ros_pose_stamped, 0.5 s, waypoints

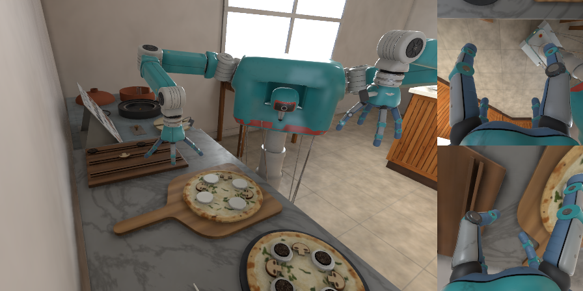R 438 -350 944, 0 0 -100, 93 37 0, 48, tips 0 -30 124, 96 0 109, 0 31 123, -91 0 113. L 435 216 1137, 0 0 -100, 0 -100 0, 126, tips 0 73 123, 73 0 123, 0 -73 123, -73 0 123. Base. Camera 1115 -53 1375, -87 -18 -46, -23 97 6
right_pose: {position: {x: 0.4380, y: -0.3504, z: 0.9435}, orientation: {x: -0.560, y: -0.828, z: -0.001, w: 0.000}}
right_gripper: {position: 0.0478}
right_thumb: {thumb_x: 0.0000, thumb_y: -0.0303, thumb_z: 0.1236}
right_index: {index_x: 0.0959, index_y: 0.0000, index_z: 0.1085}
right_middle: {middle_x: 0.0000, middle_y: 0.0308, middle_z: 0.1232}
right_ring: {ring_x: -0.0910, ring_y: 0.0000, ring_z: 0.1131}
left_pose: {position: {x: 0.4350, y: 0.2164, z: 1.1374}, orientation: {x: 1.000, y: 0.000, z: -0.001, w: 0.000}}
left_gripper: {position: 0.1261}
left_thumb: {thumb_x: 0.0000, thumb_y: 0.0727, thumb_z: 0.1231}
left_index: {index_x: 0.0728, index_y: 0.0000, index_z: 0.1231}
left_middle: {middle_x: 0.0000, middle_y: -0.0728, middle_z: 0.1231}
left_ring: {ring_x: -0.0728, ring_y: 0.0000, ring_z: 0.1231}
base: {forward: 0.0000, left: 0.0000, turn_left: 0.000}

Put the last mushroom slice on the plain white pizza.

right_pose: {position: {x: 0.4086, y: -0.5399, z: 0.9444}, orientation: {x: -0.472, y: -0.881, z: 0.000, w: 0.000}}
right_gripper: {position: 0.0479}
right_thumb: {thumb_x: 0.0000, thumb_y: -0.0304, thumb_z: 0.1235}
right_index: {index_x: 0.0960, index_y: 0.0000, index_z: 0.1092}
right_middle: {middle_x: 0.0000, middle_y: 0.0310, middle_z: 0.1233}
right_ring: {ring_x: -0.0935, ring_y: 0.0000, ring_z: 0.1107}
left_pose: {position: {x: 0.4352, y: 0.2165, z: 1.1372}, orientation: {x: 1.000, y: 0.000, z: 0.000, w: 0.000}}
base: {forward: 0.0003, left: 0.0000, turn_left: 0.000}
